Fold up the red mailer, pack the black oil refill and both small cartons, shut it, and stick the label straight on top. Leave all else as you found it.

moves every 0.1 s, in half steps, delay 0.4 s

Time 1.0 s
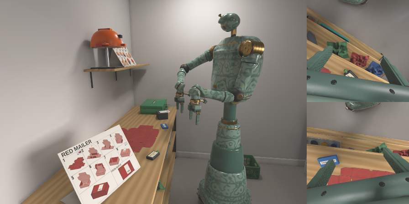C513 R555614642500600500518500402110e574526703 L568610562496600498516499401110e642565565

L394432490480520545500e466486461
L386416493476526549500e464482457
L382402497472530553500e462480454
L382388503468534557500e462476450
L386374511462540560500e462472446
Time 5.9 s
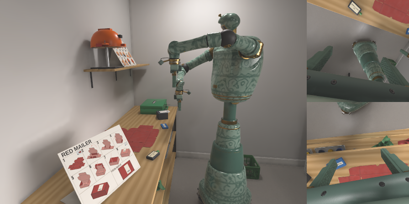C513 R554606640502600500484500401100e574525704 L532542542500600509509491599110e600476514

R487434487500588496495e498498498
R487436487500588496500
R487436485500588496495
R487434483500588496500
R487434485500588494496
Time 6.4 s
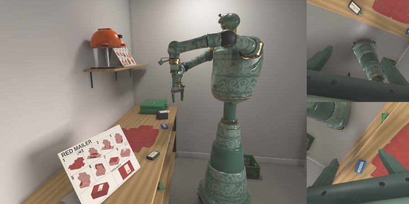C513 R550589636504600497418502443086e573522704 L532542542500600509509491599110e600476514

R487436485500588496500e488480489
R487436485502588496495
R487436485502588496500e485472487
R487436485500588496495e485472487
R485434485500590496500e486466489
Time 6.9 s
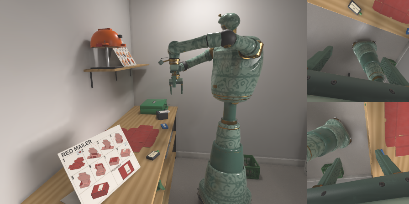C513 R547572632505600493402506520077e571520703 L532542542500600509509491599110e600476514

R485434487500590496495e485468485
R485434487500588496500e485462485
R487438487500586496500e485464483
R489448486500570496500e489470486
R494462490500552498500e492472490
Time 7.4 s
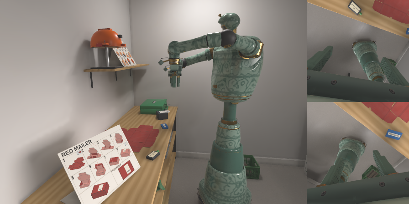C513 R543555628502600491447508585062e568513700 L532542542500600509509491599110e600476514

R496478496500528500500
R500494500500510500497
R502500500500500500497
R502500500
hold
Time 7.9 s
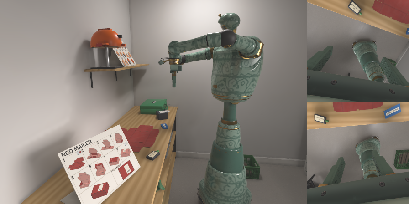C513 R540542625499600491507509599062e564504696 L532542542500600509509491599110e600476514

hold
B501499500
B503497499
B506494497
B510491496
B513488495
B516486494
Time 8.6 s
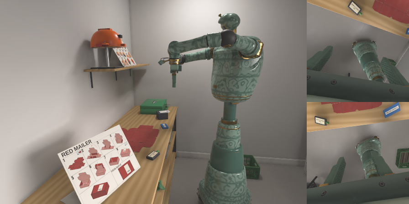C513 R540542625499600491509509599059e564503696 L532542542500600509509491599110e600476514

B519483492
B521481492
B522479491
B524478490
B525477490
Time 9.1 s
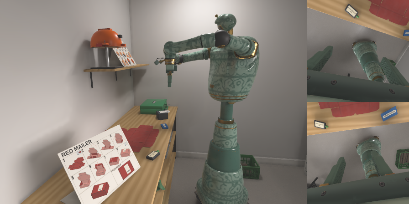C513 R533542631499600491510509599059e559503701 L525542548500600509510491599110e592476518

B525477490
B525477490
B525477490
B524478491
B522480491
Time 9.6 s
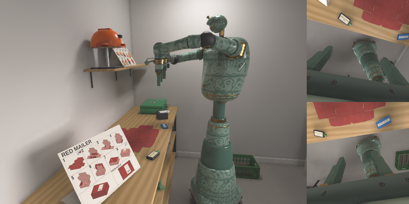C513 R520542644498600491513509599059e548503713 L509542561501600509513491599110e575476529

B520482492
B518483493
B515486494
B512489495
B509492496
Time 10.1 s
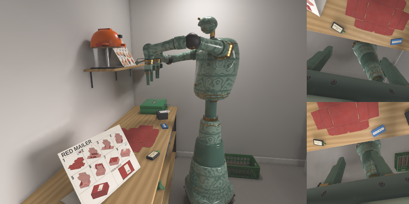C513 R506542658498600491517509598059e537503726 L492542576501600509517491598110e557476542

B505495498
hold
L504498497500500500500
L504498499
hold
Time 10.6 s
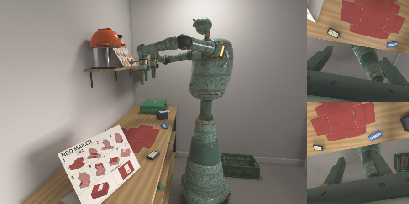C513 R499542666498600491519509598059e531503734 L483542584501600509519491598110e547476549

hold
hold
hold
hold
hold
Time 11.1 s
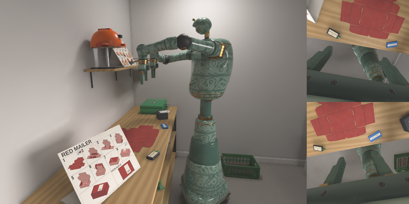C513 R499542666498600492519509598059e530503735 L483542585502600509519491598110e547476550

R500504500 L500504500
R500510500e498504502 L500510500e500512500
R502518500 L502518500e500522498
R502524502e499516504 L502524500e500528498
R500528500e499520504 L500528500e500532498
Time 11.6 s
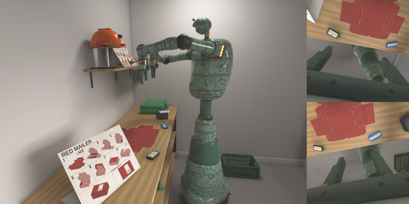C513 R499542666498600492519509598059e530503735 L483542585502600509519491598110e547476550

R500536500e498528502 L502536502e500540498
R500542502e498536502 L502542500e500544498
R502548502e499542504 L500548500e498548498
R502554500e498544502 L500554500e498552498
R500550500e498542502 L502550500e497550496
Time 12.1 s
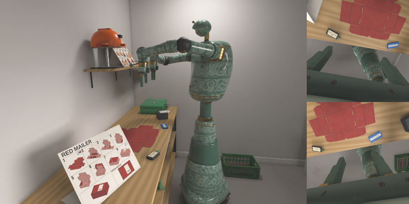C513 R499547666498600492519509598059e530506735 L482547585501600509519491598110e546481549

R500542500e498538502 L502544500e497546496
R502536500e496534503 L500536500e498540498
R502540500e496538503 L500540500e498542498
R502546500e496544503 L502546500e497546496
R500546500e496544503 L502548500e497548496
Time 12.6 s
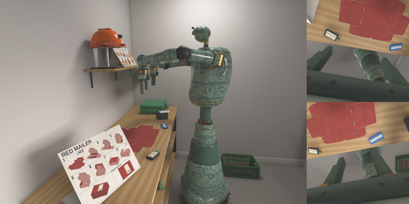C513 R498560667498600492519509598059e530517736 L482560585502600509519491598110e546494549

R500546500e496544503 L500546500e497548496
R500542500e496542503 L500542500e497546496
R502538500e496538501 L502538500e497542496
R502538500e496536503 L502538500e497538496
R502536500e494536503 L502536502e497538496
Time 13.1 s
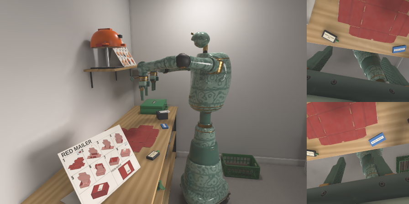C513 R499572667498600492519509598059e529528737 L482572585502600509519491598110e546506548

R500540500e494540503 L500540502e495542497
R500542502e494542503 L500542500e495544495
R500542502e494542503 L500542500e495544495
R502540500e494540503 L502540500e495544495
R502540500e494538501 L502540500e495542495
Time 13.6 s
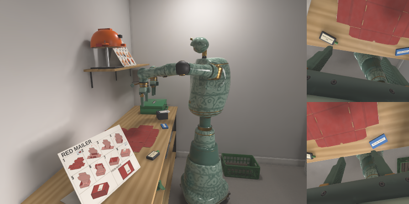C513 R499582666498600491519509598059e528538737 L482583585502600509519491598110e545517547

R502538500e494536501 L502538500e495538495
R500534500e492534503 L500534500e495536497
R500540500e492540503 L500538500e495542495
R500542500e492544503 L502542500e495546493
R500540500e492542501 L500540500e495542493
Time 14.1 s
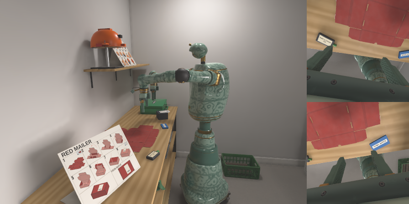C513 R499594666498600492519509598059e526548738 L482594585502600509519491598110e544528545

R502538500e492538503 L500538500e495540495
R502540500500500498500e492538503 L502538500e495540495
R500538500e492538501 L502538500e495540493
R500534500e490536503 L500536500e495538495
R502536500e490538503 L500538500e493542493
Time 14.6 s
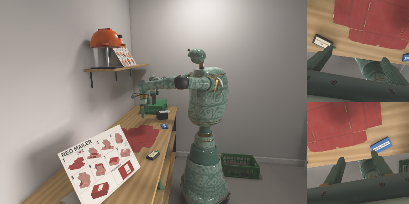C513 R498604666498600491519509598059e524559738 L482604585502600509519491598110e543539543

R502542502e490542503 L502542500e493546493
R500540502e490540503 L502538500e493542493
R500540500e488540504 L500538500e493542493
R502542500e488544502 L500540502e493546491
R500544500e488546502 L502544500e493548491
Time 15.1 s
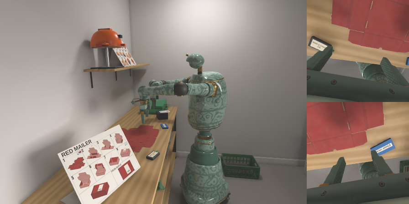C513 R498614666499600491519509598059e522569739 L482614585502600509519491598110e542549541

R500538500e488542502 L502540500e493544491
R502538500e488540502 L502540500e493544491
R502538500e488540504 L502538500e493544491
R502538500e486540504 L500536500e493544491
R502538500e486542504 L500538500e493546491
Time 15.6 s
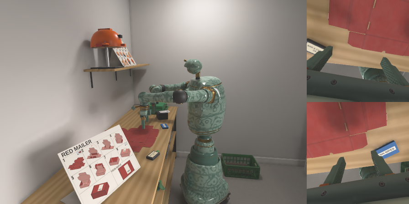C513 R498625667499600491519509598059e519580740 L482625585502600509519491598110e540561539

R502538502e486540504 L502538500e493546491
R500532502500500502500e486536502 L502532500e493542491
R502526500e486532502 L502524500e493538491
R502518500e488522502 L502518500e495528493
R502512500 L502512500e495520497
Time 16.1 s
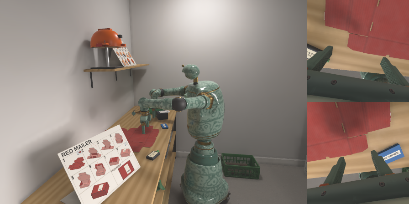C513 R499636666499600491519509598059e516591741 L482636585502600509519491598110e538572536

L502504502
hold
hold
hold
hold
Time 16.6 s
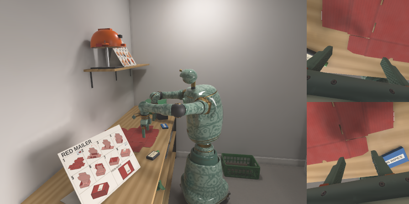C513 R498642667498600491519509598059e513598742 L482642585502600509519491598110e537581534

R507542503 L505542495500500500475
R511584504 L510584488500500502460
R511606506 L512608486500498500465
R509598507500500500500 L510600486
R507572505 L507574493
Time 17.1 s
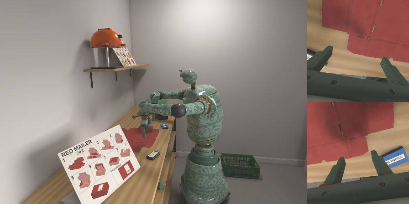C513 R499642666498600491519509598059e513598742 L482642585502600509519491598110e537581534

R504544501 L504544499
R502522498 L502522502
R502514500 L500512502
L500514500500500500500
hold
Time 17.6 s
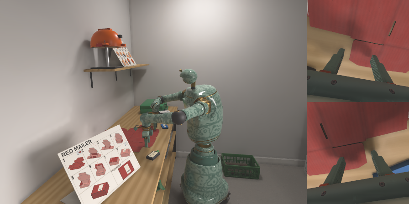C513 R501664668499600492519508598059e516610743 L485665582502600509518491598060e538593532

hold
R498510488 L502508512
R497506478 L503506522
R494506475 L504504528
R496504476 L504504524
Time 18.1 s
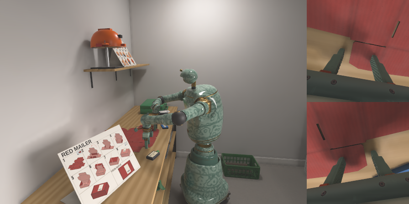C513 R501666668498600493519507598059e516611743 L485667582501600507518493598060e538594533

R497504482 L503504518
R498502488494500501500
R499492490488500502500 L501492510510502499500
R499480490482500503500 L501478510516502498500
R498466488477500505500 L504466512522502497500
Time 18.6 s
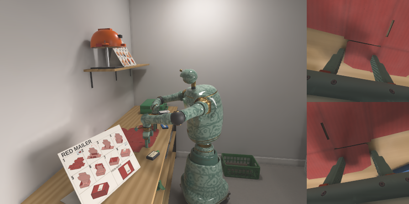C513 R500666665499600494519506598060e515611739 L485667586501600507518493598061e536594534

R500462488475498506500 L506464515526502496500
R499472492481496505500 L511474521520498497500
R498486498488494502500 L518486526514496498500
R499488508490492501500 L529490534512492498500
R500486516488488502500 L541488546514488496500
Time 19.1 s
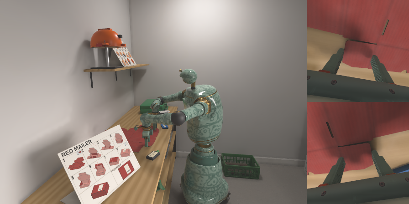C513 R500663664497599486519514597061e516612742 L485663586502599514518486597062e538593533

R502482524484484502500 L553484559516486496500
R502480528482480503500 L559482570518482497500
R502478530484478502500 L560484576518480497500
R504480526486478500500 L558486576518482497500
R503486520488482500500 L548492568516486498500
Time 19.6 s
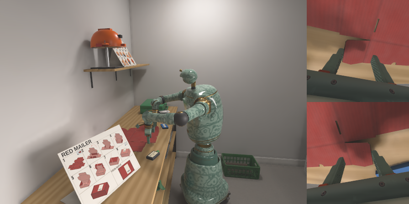C513 R500657667497597477514524596061e520611749 L490658591502597524512476596063e542593529

R501492510488486500500 L534496556514490498500
R504490487488492498500 L520494552514494498500
R505484467488496498500 L508490553516498498500
R505486453488498498500 L504496556516500498500
R507494448486498498500 L504502556518500497500e482514517
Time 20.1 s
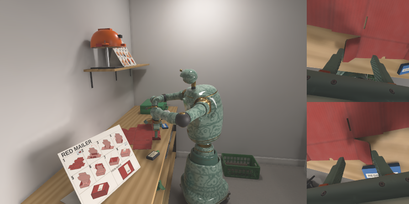C513 R500651676501595468497532595060e527608760 L503652605497595532496468595062e544594528

R506504447483500496500 L504512552518500497500
R506516447483500496493 L503522550518500497493
R507530452483500496500 L502532542518500497500
R507542463486500498488 L499534533516500502486
R501548482 L499532518
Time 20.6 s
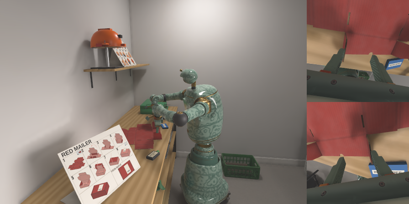C513 R501646670502592460494540592059e525608758 L504646617496592539494461592059e539594531

R503540493496500501486 L501538508502500502486
R503538493502500500500 L499540506498500500500
R500534488508500501496 L499534510492500499496
R499530490516500502500 L499530510484498498500
R501528496523500503500 L499526506478498499500
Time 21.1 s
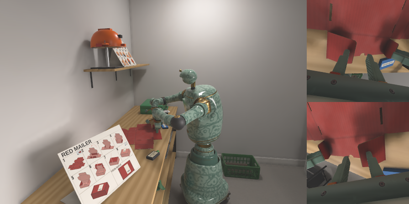C513 R501652660504587451494549587038e525616754 L504653626496587549494451587038e538602534

R502520498521500503500 L501522504480500499500
R502514498514500502500 L500514502486500500500
R500508498 L500508502
L500504500498500500500
hold
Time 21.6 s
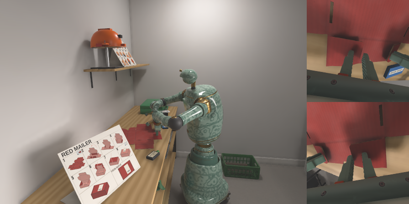C513 R502661658503592460494540591020e522618749 L504662628497592540494460591020e533603539

hold
R497460508507502507506 L500462488493498505506
R497418521514504514513 L502420473484496513513
R503402536520506527500 L510402460475494524500
R515418548526508539503 L521418450469494535504
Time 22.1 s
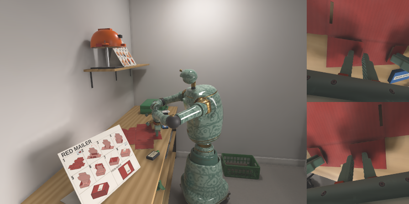C513 R502663658502594466494534594020e520617746 L504664628497594534494466594020e530602542

R520456556532508550500 L528458443462492546500
R518498556534508556495e486430490 L526500446461492552494
R497546537523506547500e485452480 L503544463472494545500
R476574514511502533494e483464470 L477574483484498531489e475520534
R468576503504500516500e486478472 L469576494492500515500
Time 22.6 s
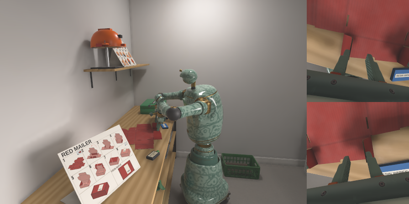C513 R503645666479596482493517598036e517603747 L506646619476596515494484599037e531588540

R472552500503500506474e491486481 L473554498497500507463
R488526500e495494491 L488528500
hold
R498512502
R498512502499500496500 L496512499499500496500
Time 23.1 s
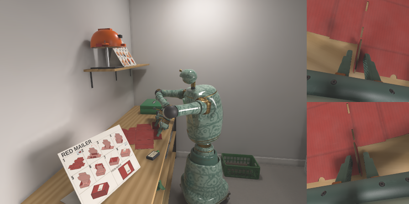C513 R499659672450587497494500600011e513591742 L503659612450587497494500600011e527586546

R492508501502500475500 L492508497500500474500
R486504502505500451500 L485504496503500449500
R482502501505500437500 L481502497505500437500
R482502501505500435500 L481504497505500435500
R482504501505500435500 L481506497503500435500
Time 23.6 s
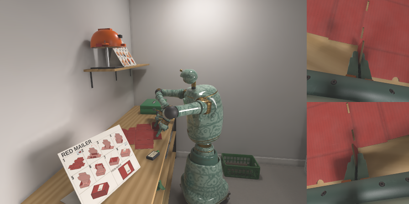C513 R498659672451587497494500600002e512590741 L503660612451587496493501600002e527588546

R482506501505500435500 L483508496503500435500
R482510501505500437500 L483512496503500437500
R482510501505500441500 L485514496503500441500
R486512500505500451500 L488516498503500451500
R490512501503502465500 L492516499501500465500
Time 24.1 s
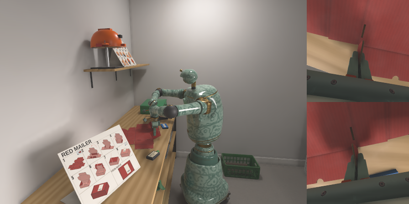C513 R494657672504600500493500600002e512589741 L498657612504600500494500600003e526587547

R496512501502502484500 L498516500500502484500
hold
hold
L504516499502500500500
R502512502500500498524 L504516499502500500524
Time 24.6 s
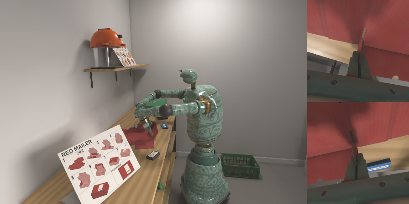C513 R490657671547588503494500600002e507590726 L494657612546589503493500600002e519589561

hold
R502512502500498500500
hold
hold
R502510500
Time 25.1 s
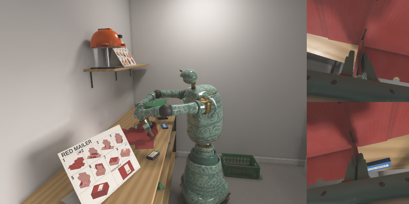C513 R490657671547588503494500600002e507590725 L495658612547588503493501600026e519589562

R494498499499500504509 L492496499501500504509
R454488501496500525500 L452490491500500524500
R408482508495502547514 L408484481499500547514
R388482525491502552500 L393482461502498552500
R391488542489502546510 L399486444507498547510
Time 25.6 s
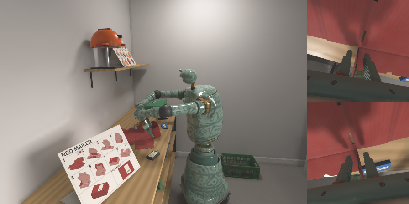C513 R490658672547588504493500600035e507591725 L494659612546589503493500600031e519590561

R394498550485502539500 L402498436508498539500
R397510543488500530500 L403512444509498531500
R401534527493500519500 L403534462505498519500
R410552507 L412554481
R445552498 L447552496501500504500
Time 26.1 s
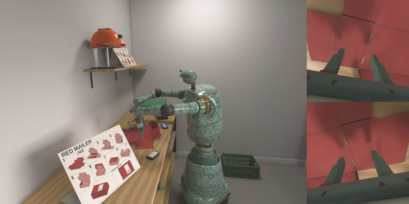C513 R466655677512599496494505600059e508588730 L472655603511599506493495600059e521586557

R480538499 L480538501
R502520498 L500520502
R502512500 L502512500
L502512500
hold
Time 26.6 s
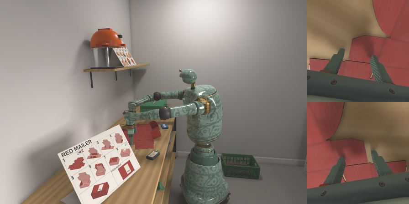C513 R446665682502600492493509599059e507595723 L452665596500600509493491599059e518594564

hold
R499508492 L497508508
R498506484 L494506517
R499506478 L493504523
R499504478496500501500 L495504523
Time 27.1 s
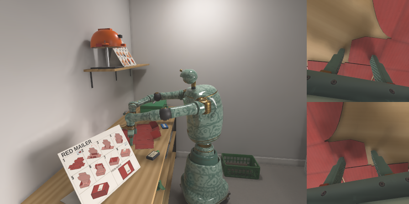C513 R446666682501600492493508599059e507596722 L452666596499600508494492599059e518596565

R500504484
R500502488 L499502510
R500492488490498499500 L499492510508502501500
R502480488484498498500 L499478510516502502500
R504466487478498499500 L500466514523502503500
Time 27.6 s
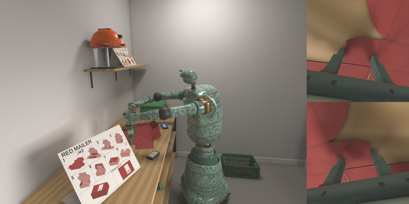C513 R446666679500600493494507600060e506597719 L451666599499600507493493599060e517596568

R506460483474500500500 L502460516525500502500
R505458479471500498500 L503458522527500502500
R504460473473498496500 L502460526529502502500
R505462467475498498500 L503462532524502500500
R504464461480498499500 L502466538520502499500
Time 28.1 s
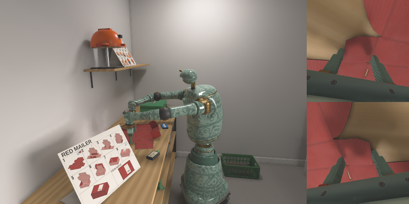C513 R445661679501599483494517598061e507596723 L451662599498599516493483598061e518595565

R505472455484498498500 L501472544518502499500
R507480450486500498500 L501480548516500500500
R506488447486500498500 L500488553514500500500
R506498447485498496500 L500496555514502498500
R506508447483498496500 L500506553516502498500
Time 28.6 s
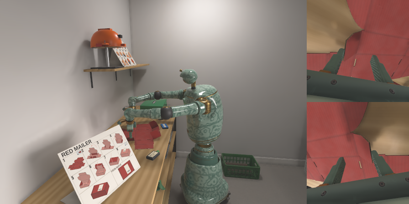C513 R446651673501594467494533594060e508594727 L450651605497594533494467594060e519593560

R505518449483500496493 L499516549516500500493
R506532457484500498500 L500530542514498500500
R503542465488500498486 L499540535514500498487
R501538482492500499500 L501546518
R503538492496500501486 L501538508504500501486
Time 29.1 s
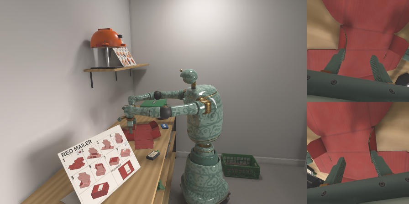C513 R447645661502590457494543590058e507593723 L450646616496590543495456590058e518592564

R503538493502500500500 L503538506498500500500
R502534490508500501497 L499536510492500499496
R501530490516500502500 L499532510482498499500
R501528494523500503500 L501528508476498500500
R502520498520502501500 L503520504480500499500
